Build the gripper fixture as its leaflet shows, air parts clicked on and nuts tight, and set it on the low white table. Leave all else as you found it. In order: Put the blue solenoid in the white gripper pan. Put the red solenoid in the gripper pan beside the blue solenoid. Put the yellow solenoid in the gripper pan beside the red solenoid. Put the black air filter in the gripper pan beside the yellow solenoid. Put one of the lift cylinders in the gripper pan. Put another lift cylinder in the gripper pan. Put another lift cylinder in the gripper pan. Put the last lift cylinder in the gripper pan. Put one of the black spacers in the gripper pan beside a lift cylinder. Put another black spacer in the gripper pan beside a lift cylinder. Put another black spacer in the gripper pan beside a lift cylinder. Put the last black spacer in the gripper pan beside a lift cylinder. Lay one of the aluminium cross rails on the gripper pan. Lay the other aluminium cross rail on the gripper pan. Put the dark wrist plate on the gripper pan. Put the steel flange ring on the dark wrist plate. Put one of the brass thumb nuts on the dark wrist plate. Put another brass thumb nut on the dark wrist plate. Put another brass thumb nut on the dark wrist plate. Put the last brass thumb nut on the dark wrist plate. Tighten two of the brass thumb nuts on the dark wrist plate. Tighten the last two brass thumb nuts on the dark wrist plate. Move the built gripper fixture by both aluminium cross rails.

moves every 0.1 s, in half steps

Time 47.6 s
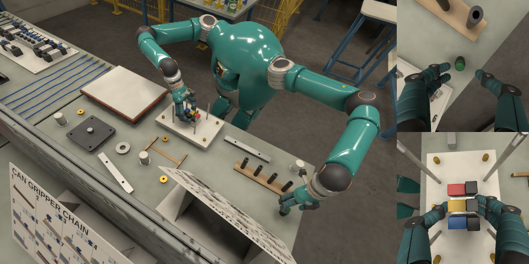C552 R503672407542587473447500415044t500469645i512530646m488530646e445628490 L595671307500600500600500497046t500532645i512469646m488469647e639605367

hold
hold
R500500500
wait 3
R500500500500500500500
hold
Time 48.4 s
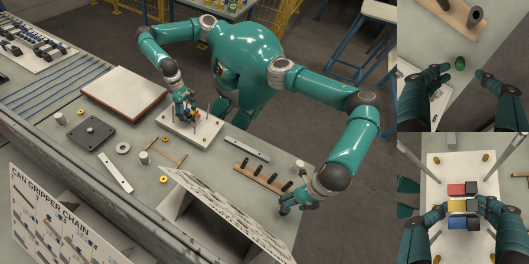C552 R503672407542586473447499415044t500469645i512530646m488530646e445628490 L595671307500600500600500497046t500532645i512469646m488469647e639605367

hold
hold
Rt500519495i500486497m500486497 L497512502t500496500i500505500m500505500
Rt500506499i500496499m500496499 L493526504
Rt500499500i500501500m500501500 L495538503t500496500m500505500
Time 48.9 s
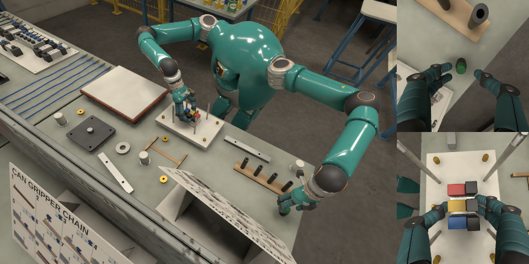C552 R503672407542586473447499415046t500468645i512530646m488530646e445628490 L594675308500600500600500497039t500529645i512473646m488473647e639605367

Rt500498500i500502500m500502500 L497544502i500501500m500501500
Rt500497500i500503500m500503500 L498538501t500494499i500504499m500505499
Rt500496500i500505500m500504500 L500530500t500497500i500502500m500502500
Rt500495500i500506500m500506500 L500520500t500495499i500505499m500505499
L500510500t500501500i500499500m500499500
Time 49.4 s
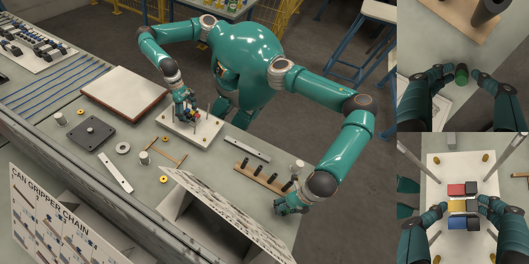C552 R503672407542586473447499415056t500463645i512536646m488536646e445628490 L594683308500600500600500497030t500524645i512477646m488477646e637607366

Rm500503501 L500504500t500501501i500500501
Li500499501m500498501
hold
hold
R500480500500504500500i500500501 Lt500495500i500505500m500504500
R501456502503510501500 L501498497t500487500i500512500m500513500
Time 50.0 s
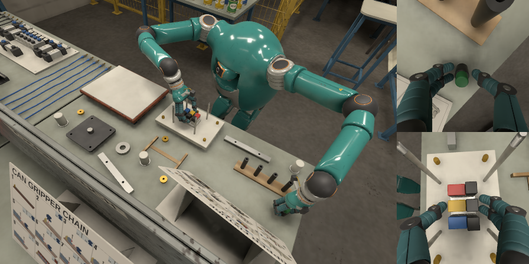C552 R503671407542586473446500416060t500461645i512538646m488538647e445627490 L594684308500600500600500497032t500525646i512476647m488476647e637607366

R501434502502526503500 Li500512500
R501420502503542505500 L500500500t500497499i500502499m500503499
R501400502506556506500 Lt500494497i500505498m500503498
R498386505508566507500 Lt500486493i500511495m500509495
R484388520507570505500e517396518 Lt500479490i500516493m500515494
